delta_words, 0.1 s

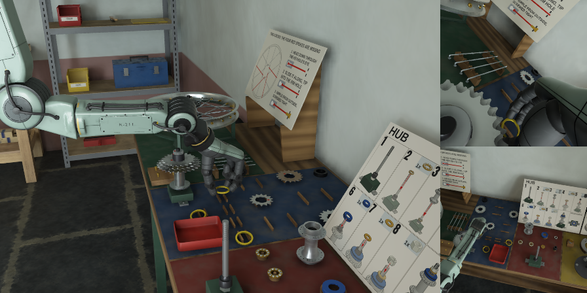R 2 547 1044, 1 100 0, 83 -1 56, 33, tips 20 28 149, 31 79 150, 8 80 150, -13 50 69. Base. Camera 586, 0 38 92, 100 1 0

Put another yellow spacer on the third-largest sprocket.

R up 9 tipaway 0 close 15t501510498i499494498m500497499r500501499 B500500500
